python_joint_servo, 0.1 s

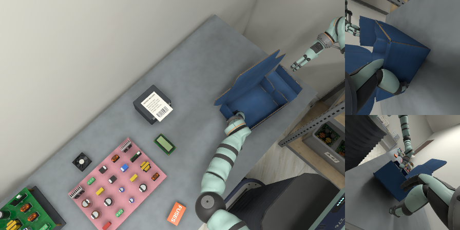R joints 30 52 13 53 145 -136 -47, 446 -468 115, 11 30 -95, 12 94 31, 52, tips 13 7 104, 18 72 106, 3 72 106. L joints 67 13 -76 73 61 -49 -9, 495 -117 22, 48 9 -88, 4 99 12, 6, tips 12 -33 102, 17 -51 104, 3 -52 104. Torso joints 292. Base. Camera 393 304 1096, 25 -23 -94, -69 -73 0
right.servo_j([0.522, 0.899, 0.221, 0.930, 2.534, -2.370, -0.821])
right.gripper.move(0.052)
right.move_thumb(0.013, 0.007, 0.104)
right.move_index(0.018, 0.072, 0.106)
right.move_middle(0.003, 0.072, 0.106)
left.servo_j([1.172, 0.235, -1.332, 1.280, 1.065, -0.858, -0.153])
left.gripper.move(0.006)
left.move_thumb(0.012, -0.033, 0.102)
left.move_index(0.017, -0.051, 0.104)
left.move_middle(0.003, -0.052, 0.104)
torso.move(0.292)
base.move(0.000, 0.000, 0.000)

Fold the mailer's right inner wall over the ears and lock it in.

right.servo_j([0.517, 0.839, 0.244, 0.788, 2.581, -2.402, -0.930])
right.move_thumb(0.013, 0.006, 0.104)
right.move_middle(0.003, 0.071, 0.105)
left.servo_j([1.169, 0.231, -1.335, 1.271, 1.055, -0.860, -0.148])
left.gripper.move(0.000)
left.move_thumb(0.013, -0.040, 0.099)
left.move_index(0.017, -0.044, 0.102)
left.move_middle(0.003, -0.049, 0.103)
